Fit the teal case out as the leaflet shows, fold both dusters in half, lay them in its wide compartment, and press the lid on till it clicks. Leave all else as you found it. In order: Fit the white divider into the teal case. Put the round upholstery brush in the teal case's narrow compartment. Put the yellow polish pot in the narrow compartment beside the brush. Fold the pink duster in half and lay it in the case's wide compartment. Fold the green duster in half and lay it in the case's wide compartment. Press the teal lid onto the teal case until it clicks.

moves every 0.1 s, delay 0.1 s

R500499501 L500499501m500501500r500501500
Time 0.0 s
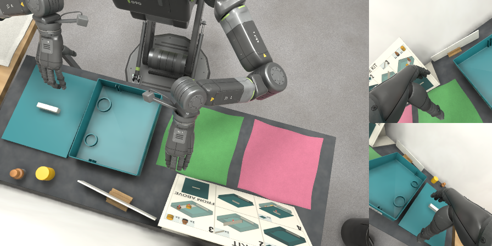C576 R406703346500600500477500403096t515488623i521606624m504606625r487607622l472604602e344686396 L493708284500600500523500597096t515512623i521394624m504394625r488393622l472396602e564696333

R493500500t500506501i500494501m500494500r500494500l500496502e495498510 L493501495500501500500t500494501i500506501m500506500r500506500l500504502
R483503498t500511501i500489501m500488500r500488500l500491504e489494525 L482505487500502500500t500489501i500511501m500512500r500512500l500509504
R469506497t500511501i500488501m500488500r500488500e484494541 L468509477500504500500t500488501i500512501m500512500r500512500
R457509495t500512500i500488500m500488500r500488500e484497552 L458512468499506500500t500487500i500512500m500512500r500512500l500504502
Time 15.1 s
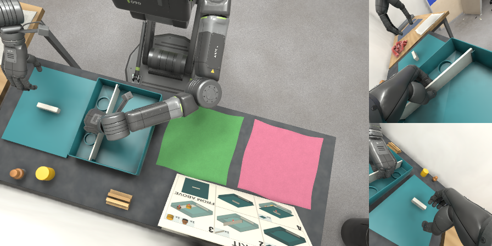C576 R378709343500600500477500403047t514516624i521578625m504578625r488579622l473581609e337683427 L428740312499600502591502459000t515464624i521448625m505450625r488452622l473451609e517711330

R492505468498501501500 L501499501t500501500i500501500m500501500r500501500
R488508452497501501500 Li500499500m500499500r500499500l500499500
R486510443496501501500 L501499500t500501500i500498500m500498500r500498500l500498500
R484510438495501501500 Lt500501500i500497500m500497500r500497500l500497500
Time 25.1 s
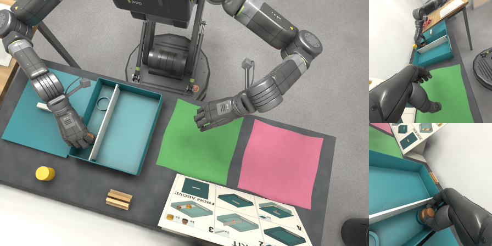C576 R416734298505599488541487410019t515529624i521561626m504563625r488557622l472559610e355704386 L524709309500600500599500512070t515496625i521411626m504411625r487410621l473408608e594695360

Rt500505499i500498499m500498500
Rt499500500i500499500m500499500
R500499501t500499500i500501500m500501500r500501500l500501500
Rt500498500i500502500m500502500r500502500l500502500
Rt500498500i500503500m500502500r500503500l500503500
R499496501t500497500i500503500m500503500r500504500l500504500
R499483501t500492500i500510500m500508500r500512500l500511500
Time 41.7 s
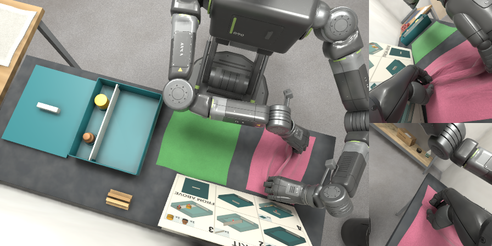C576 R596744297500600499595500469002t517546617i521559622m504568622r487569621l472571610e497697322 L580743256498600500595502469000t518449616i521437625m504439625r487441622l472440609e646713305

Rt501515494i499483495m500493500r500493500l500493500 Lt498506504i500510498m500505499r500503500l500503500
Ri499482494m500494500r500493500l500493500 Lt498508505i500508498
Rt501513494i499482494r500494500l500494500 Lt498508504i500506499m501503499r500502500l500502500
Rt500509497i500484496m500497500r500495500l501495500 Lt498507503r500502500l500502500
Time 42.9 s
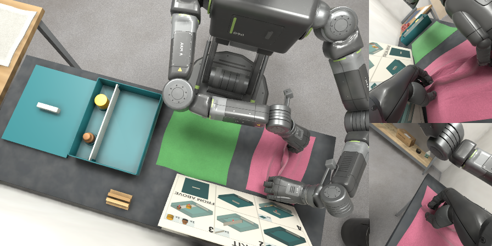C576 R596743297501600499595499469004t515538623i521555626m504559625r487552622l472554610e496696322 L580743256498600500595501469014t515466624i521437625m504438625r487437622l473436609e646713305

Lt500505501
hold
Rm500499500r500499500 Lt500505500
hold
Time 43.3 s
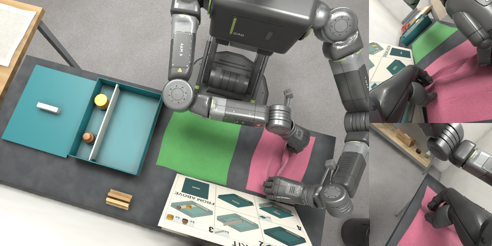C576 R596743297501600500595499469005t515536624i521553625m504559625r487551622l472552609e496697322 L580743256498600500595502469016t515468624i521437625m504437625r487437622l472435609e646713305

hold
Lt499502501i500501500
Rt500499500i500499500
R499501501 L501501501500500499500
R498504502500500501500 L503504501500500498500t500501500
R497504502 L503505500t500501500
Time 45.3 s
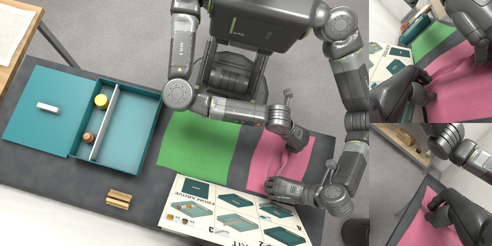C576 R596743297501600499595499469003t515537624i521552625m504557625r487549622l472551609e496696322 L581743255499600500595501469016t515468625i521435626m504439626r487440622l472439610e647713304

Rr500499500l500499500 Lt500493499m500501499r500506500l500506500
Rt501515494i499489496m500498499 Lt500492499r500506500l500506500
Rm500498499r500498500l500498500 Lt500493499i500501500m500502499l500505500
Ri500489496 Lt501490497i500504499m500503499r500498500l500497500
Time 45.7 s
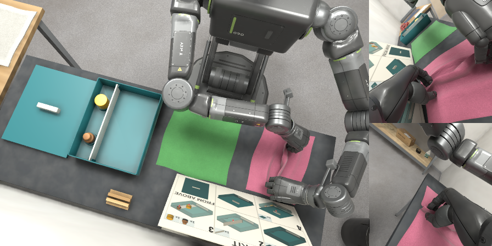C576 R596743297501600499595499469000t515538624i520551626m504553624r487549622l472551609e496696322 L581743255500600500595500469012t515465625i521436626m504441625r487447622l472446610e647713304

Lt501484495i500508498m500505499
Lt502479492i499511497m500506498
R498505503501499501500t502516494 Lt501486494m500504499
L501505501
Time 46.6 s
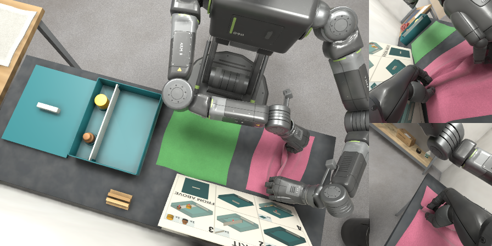C576 R596743297501600499595499469000t515538624i522551626m504552623r487547622l472549609e496696322 L581743256499600500595501469000t516456623i521440625m504443624r487446622l472443610e646713304

R499491503 L501491501
R499484502i498488495 L500484501
R499479502 L499479501
R499480502 L499479501
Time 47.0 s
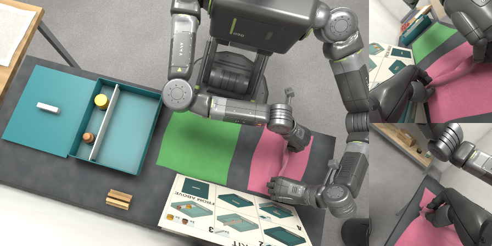C576 R596739297500600500595500469000t515539623i522552626m504553623r487547622l472549609e496695321 L581739255500600500595500469000t516455622i520440625m504444625r487446622l472443610e647712304

R500487501 L499486501
R500495501
hold
hold
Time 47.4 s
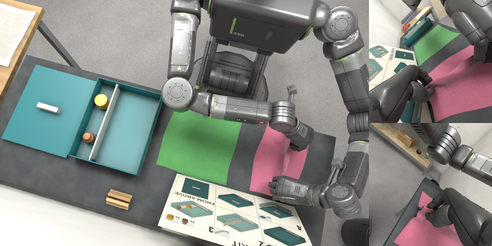C576 R596735298500600500595500469000t515539623i522552626m504553623r487547622l472549609e496692321 L581735255500600500595500469000t516455622i520440625m504444625r487446622l472443610e646710303

hold
hold
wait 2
R499485500e499479497 L500485502
R498468500e499464496 L500469503
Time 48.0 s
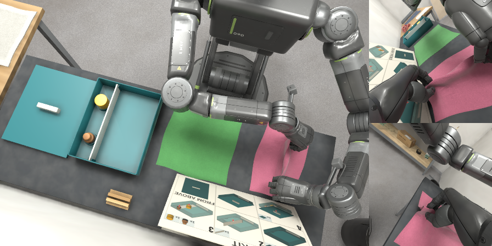C576 R596735298500600500595500469000t515539623i522552626m504553623r487547622l472549609e496692321 L581735255500600500595500469000t516455622i520440625m504444625r487446622l472443610e646710303

R498453500e499452497 L500454502
R498450502e500450500 L499450502
R493448502e496449503 L494449502
R485452504e488458506 L487452504
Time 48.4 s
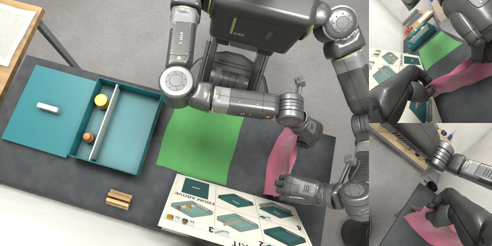C576 R595717297500600500595500469000t515539623i522552626m504552623r487547622l472549609e495675320 L581717256500600500595500469000t516455622i520440625m504444625r487446622l472443610e645703300

R469465509e472476508 L471465508
R453481512500499500500e457491511 L456479511500499500500
R444494514e449502514 L446492513
R442499514e447506518 L444498514
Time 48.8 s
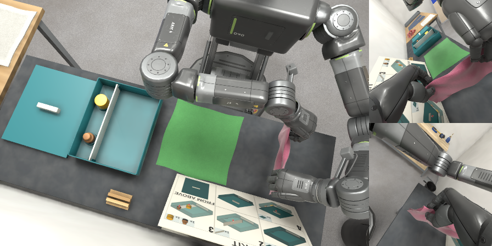C576 R581705300500600499595500470000t515539623i522552626m504552623r487547622l472549609e485663323 L568705259500600500595500470000t516455622i520440625m504444625r487446622l472443610e637697295

R444502515501499500500e448509521 L445502515499499500500
R446503514e452508524 L448502514
R455503512 L456502512500499500500
R467501509500499500500 L468501509500499500500
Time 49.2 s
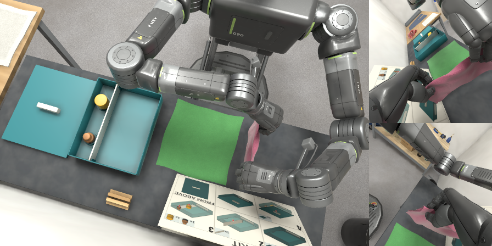C576 R559706306500600500596500471000t515539623i522552626m504552623r487547622l472549609e463665332 L547706264500600500596500471000t516455622i520440625m504444625r487446622l472443610e624697292

R482501506 L483500505
hold
hold
hold
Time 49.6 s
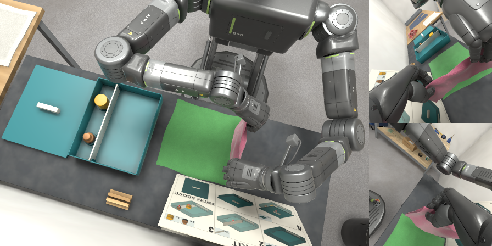C576 R552706308501600500596499471000t515539623i522552626m504552623r487547622l472549609e455668337 L540706266501600500596499472000t516455622i520440625m504444625r487446622l472443610e618697291

R501499501500500501500
hold
hold
hold
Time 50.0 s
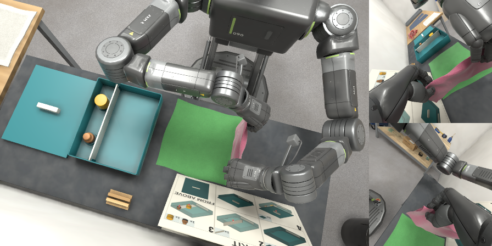C576 R553706308500600500596500472000t515539623i522552626m504552623r487547622l472549609e456667337 L540706265500600500596500471000t516455622i520440625m504444625r487446622l472443610e618697291

B500494500
B500484500
B500471501
R495498502500500499500 B500460501
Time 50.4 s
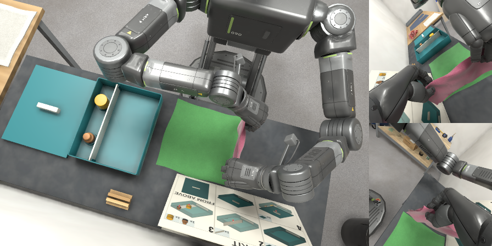C576 R549706309499600500596501472000t515539623i522552626m504552623r487547622l472549609e453667338 L537706266500600500596500472000t516455622i520440625m504444625r487446622l472443610e615697292

R496499502 B500451501
B500445501
B500439501
B500438501
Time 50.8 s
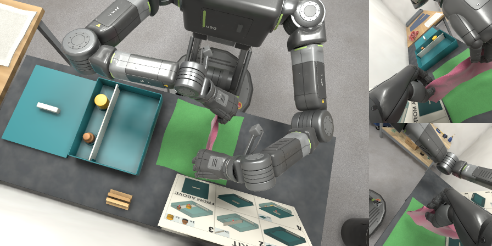C576 R527706315500600500596500472000t515539623i522552626m504552623r487547622l472549609e433667343 L515706273500600500596500472000t516455622i520440625m504444625r487446622l472443610e595697298

B500438501
B500441500
B500448500
B500456501
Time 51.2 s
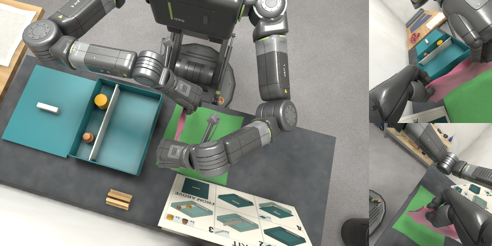C576 R501706322500600500596500472000t515539623i522552626m504552623r487547622l472549609e408667350 L489706280501600500596499472000t516455622i520440625m504444625r487446622l472443610e570697305

B500465501
B500477500
B500489500
R503499500
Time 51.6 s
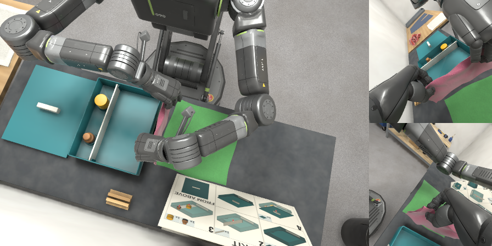C576 R488706326500600500596500472000t515539623i522552626m504552623r487547622l472549609e393667354 L476706284501600500596499472000t516455622i520440625m504444625r487446622l472443610e555697309

hold
hold
hold
hold
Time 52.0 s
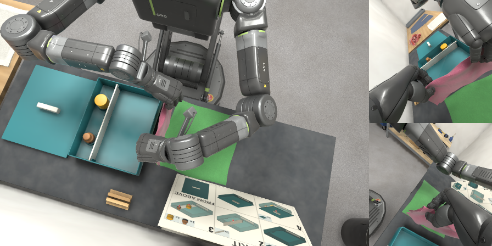C576 R489706326500600500596500472000t515539623i522552626m504552623r487547622l472549609e392667354 L478706283500600500596500472000t516455622i520440625m504444625r487446622l472443610e555697310

hold
hold
hold
hold
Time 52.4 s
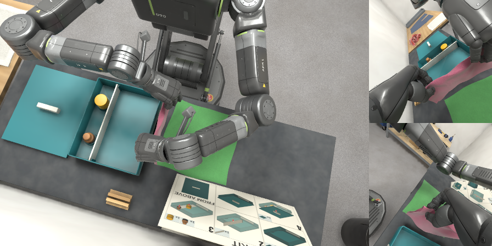C576 R489706326500600500596500472000t515539623i522552626m504552623r487547622l472549609e392667354 L477706284500600500596500472000t516455622i520440625m504444625r487446622l472443610e554697310

hold
hold
hold
hold
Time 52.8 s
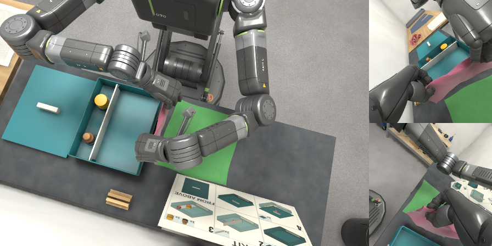C576 R489706326500600500596500472000t515539623i522552626m504552623r487547622l472549609e392667354 L477706284500600500596500472000t516455622i520440625m504444625r487446622l472443610e554697310

hold
hold
hold
hold
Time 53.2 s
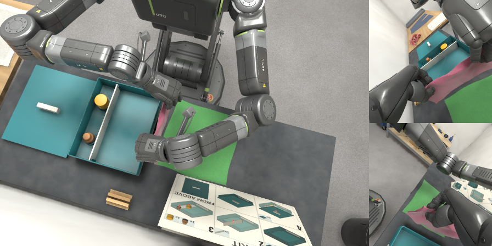C576 R489706326500600500596500472000t515539623i522552626m504552623r487547622l472549609e392667354 L477706284500600500596500472000t516455622i520440625m504444625r487446622l472443610e554697310

R496500491 L496500491
R491502482 L490502482
R483508484500500499500 L482508484
R477514493499500498500 L478514493499500499500
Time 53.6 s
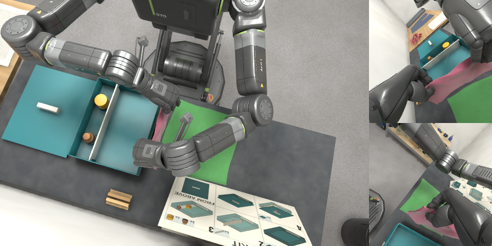C576 R487707321500600500596500472000t515539623i522552626m504552623r487547622l472549609e392669354 L475707279500600500596500472000t516455622i520440625m504444625r487446622l472443610e552695309

R475518502499500497500 L476517502499500498500
R475519507499500497500 L475518507
R476519509499500497500 L475519509499500498500
R475518508499500497500e477515524 L476519508499500498500
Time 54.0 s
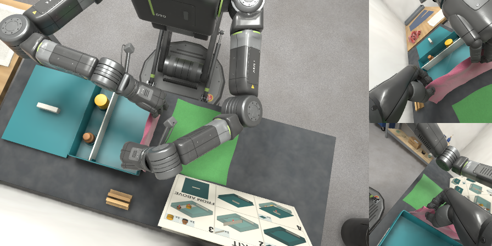C576 R477715321504600499596496472000t515539623i522552626m504552623r487547622l472549609e384676360 L465714279502600499596497472000t516455622i520440625m504444625r487446622l472443610e544697309

R474517508498500495500e477515528 L475518508499500497500
R474517509498500494500 L474517509499500496500
R474517509498500494500 L473516509498500496500
R474517509499500494500 L474516509498500496500
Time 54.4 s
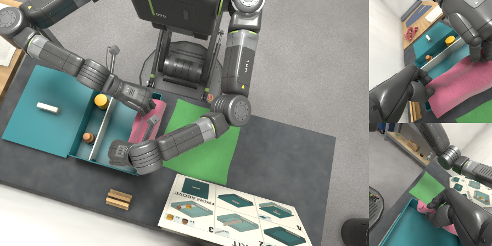C576 R467722325511599496595488472000t515539623i522552626m504552623r487547622l472549609e374682371 L454722282508600498596492472000t516455622i520440625m504444625r487446622l472443610e536698311

R474517508499500494500 L475516508498500496500
R474518508498500494500 L475517508499500496500
R475518508498500495500 L475518508499500497500
R477519507499500496500 L477519508499500498500e480497505
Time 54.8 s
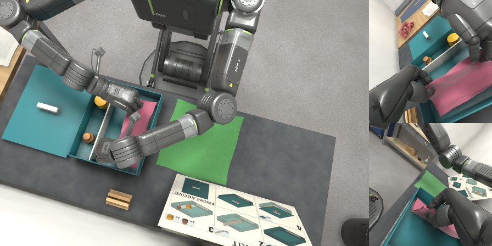C576 R456730328520598494594479473000t515539623i522552626m504552623r487547622l472549609e367689385 L444729285514599497595486472000t516455622i520440625m504444625r487446622l472443610e526698313

R484520505500500499500 L484520506e490498503
R491519503501500502500 L492518503500499501500e497503502
R498512502 L498511501500500502500e499505502
L500504501500500502500
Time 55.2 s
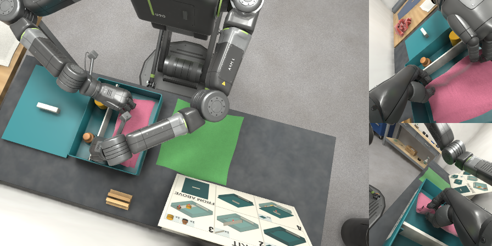C576 R450737329521598494594479473000t515539623i522552626m504552623r487547622l472549609e364693393 L438737287514599496595485473000t516455622i520440625m504444625r487446622l472443610e520698315

hold
hold
hold
hold
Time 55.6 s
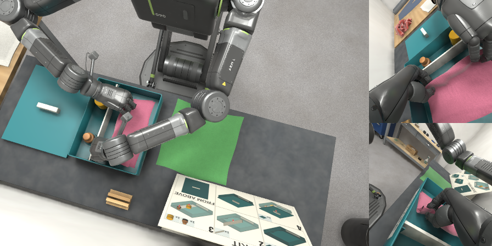C576 R450738329520598494594479473000t515539623i522552626m504552623r487547622l472549609e365693393 L437738287513599496595486473000t516455622i520440625m504444625r487446622l472443610e521699315

hold
R503498500 L503498500
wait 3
R501498500i498488495 Lt501489496i500507498
R500498501500500502500t501509497i498494497m500502501r500504500l499504501 L500497501500500501500t500495498i500504499m500501499r500497500l500498500
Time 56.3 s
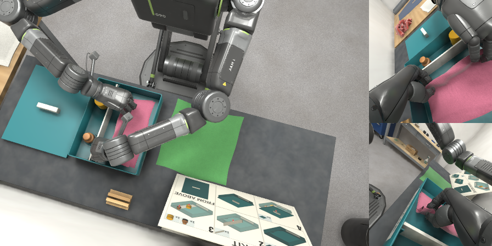C576 R450738329520598494594479473000t515539623i522552626m504552623r487547622l472549609e365693392 L438738287513599496595486473000t516455622i520440625m504444625r487446622l472443610e521699315

R496496502502500509500t500499500i499506500m500507502r500508500l499509501 L496496502502500506500t500506501i501500500m500497500r500493500l500494500
R492494503505500517500t500491501i500513501m500510502r499518502l500514501e503481484 L491493504503500511500t499513501i500497500m500494500r500492500
R490488503505500519500t501489501i500510499m500509501r500513500 L490489504504500513500t499515502m500494501r500493500l500493499
R491481503504500517500l500506499 L491482503503500511500t499510501
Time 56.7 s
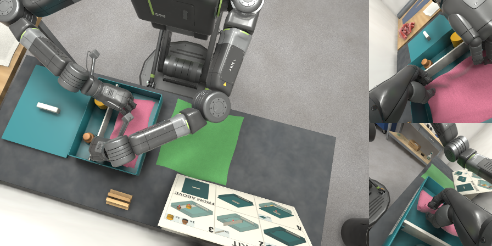C576 R448737330509600497596491472005t515538623i521558626m504559625r487556622l471558610e365690389 L435737288506600498596494472005t516460623i521440625m504441625r487440622l472438610e522701315

R493472503502500508500t500497501i500501499m500502500l501504499 L493473503501500505500m500498500l500497500
R498464502500500500500 L497464503500500500500t500501500e496476495
R512464500499500496500 L510463500499500497500e506471491
R529470497499500496500 L527469497499500497500e520480489
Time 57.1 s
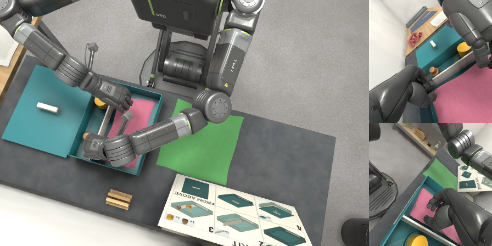C576 R444727331496600501596504472019t515530625i521564625m504564625r487564621l472565609e366682387 L432727289497600501596503472018t515470624i521437625m504437625r487436622l472434609e522698314

R549483493 L547483493e537497489
R562496490500501499500 L560496490500501500500e550509491
R569504490 L567504489
R569505491500501500500e542496449 L566505490501501500500
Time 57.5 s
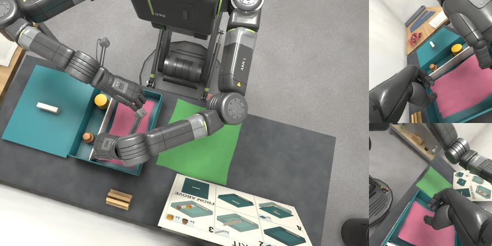C576 R461719328500600500596500472019t515530625i521563625m504564625r487564621l473566609e373679373 L448720286500600499596500472019t515470624i521437625m504436625r487436622l472434609e536694310

R568504491e548494452 L566504491
R567504491499501500500e552496456 L566504491500501500500
R568505491e556499460 L566504490500502500500
R567505491499501499500e558500465 L565506490
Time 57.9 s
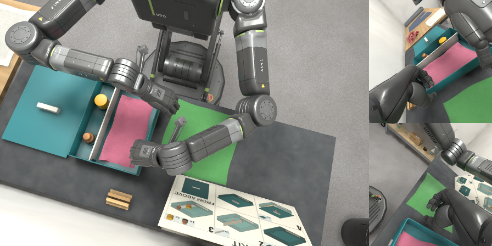C576 R488722324499600500596501471019t515530625i521563625m504564625r487564621l473566609e392677354 L474722282499600500596500471019t515470624i521437625m504436625r487436622l472434609e558699311

R565505490e559500471 L563504490
R562504491500502499500 L560504491
R550503493 L548502494500501499500
R534502496 L533502496
